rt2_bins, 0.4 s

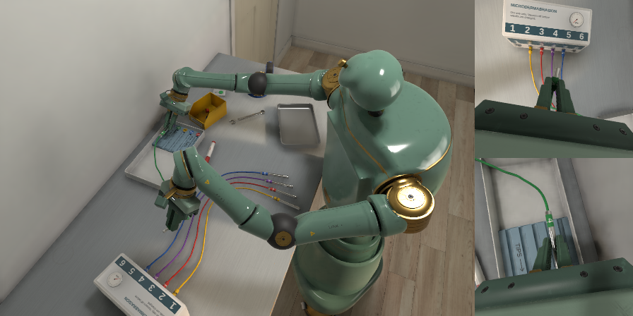R 698 -407 84, 44 34 -83, 80 -57 19, 11. L 679 128 221, 34 24 -91, 59 -80 1, 10. Base. Camera 566 611 1054, -9 -64 -77, -99 16 -1

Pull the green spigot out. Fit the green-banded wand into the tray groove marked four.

0 130 127 120 128 128 128 255 127 127 128 130 129 125 255 128 128 128
